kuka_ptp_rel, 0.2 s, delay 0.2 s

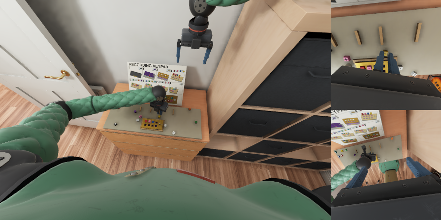R joints 127 30 -125 120 113 -64 74, 638 -62 460, 0 0 -100, 0 -100 0, 110. L joints 44 39 -75 115 52 -90 53, 583 92 65, -1 0 -100, -32 -95 0, 13. Torso joints 838. Camera 136 7 803, 54 5 -84, 10 -100 0

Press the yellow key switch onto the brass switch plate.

R: PTP_REL {A1 -0.07, A2 -0.02, A3 -0.01, A4 -0.11, A5 0.02, A6 -0.01, A7 -0.09}
L: PTP_REL {A1 -0.06, A2 -0.10, A3 -0.04, A4 -0.28, A5 -0.06, A6 0.14, A7 -0.13}
